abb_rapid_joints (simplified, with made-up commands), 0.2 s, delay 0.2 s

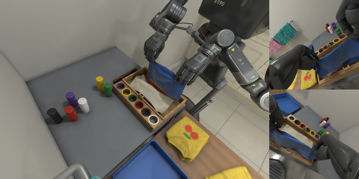R joints 25 18 -44 126 12 -104 43, 369 -59 166, -7 1 -100, 98 16 -7, 0, tips 14 48 121, 17 58 125, 4 55 125, -13 51 122, -28 53 109. L joints 16 28 -58 138 -22 -101 64, 340 104 166, 28 2 -96, -95 -16 -27, 0, tips 17 -51 120, 26 -57 126, 3 -54 124, -13 -50 122, -27 -53 110. Torso joints 398. Base. Camera 764 342 608, -37 -50 -78, -86 51 8
T_ROB_R: MoveAbsJ [25.5,18.2,-44.0,126.0,12.4,-103.5,42.7], v10, fine, tool0;
T_ROB_R: g_MoveTo 0.0;
T_ROB_R: Set_thumb [13.8,47.7,120.9];
T_ROB_R: Set_index [17.2,58.3,125.3];
T_ROB_R: Set_middle [4.1,54.8,124.7];
T_ROB_R: Set_ring [-12.9,51.0,121.7];
T_ROB_R: Set_little [-27.8,52.7,109.2];
T_ROB_L: MoveAbsJ [15.8,27.6,-57.7,138.0,-21.5,-101.1,64.4], v10, fine, tool0;
T_ROB_L: g_MoveTo 0.0;
T_ROB_L: Set_thumb [16.5,-50.9,120.1];
T_ROB_L: Set_index [26.2,-57.3,126.1];
T_ROB_L: Set_middle [3.1,-54.0,124.2];
T_ROB_L: Set_ring [-12.9,-50.1,121.6];
T_ROB_L: Set_little [-27.0,-52.5,109.6];
Set_torso [397.6];
Set_base [0.0,0.0,0.0];

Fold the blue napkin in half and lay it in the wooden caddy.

T_ROB_R: MoveAbsJ [25.4,18.3,-43.9,125.7,12.6,-103.2,42.6], v10, fine, tool0;
T_ROB_R: Set_thumb [19.0,68.9,109.6];
T_ROB_R: Set_index [19.4,38.8,117.2];
T_ROB_R: Set_middle [4.3,47.3,121.4];
T_ROB_R: Set_ring [-12.9,50.9,121.7];
T_ROB_R: Set_little [-27.7,52.7,109.2];
T_ROB_L: MoveAbsJ [15.9,27.4,-57.7,137.7,-21.5,-100.9,64.5], v10, fine, tool0;
T_ROB_L: Set_thumb [19.0,-70.9,108.5];
T_ROB_L: Set_index [20.0,-38.6,117.9];
T_ROB_L: Set_middle [4.4,-47.3,120.7];
T_ROB_L: Set_ring [-12.9,-50.0,121.6];
T_ROB_L: Set_little [-27.1,-52.5,109.6];
Set_base [-0.2,0.2,0.0];
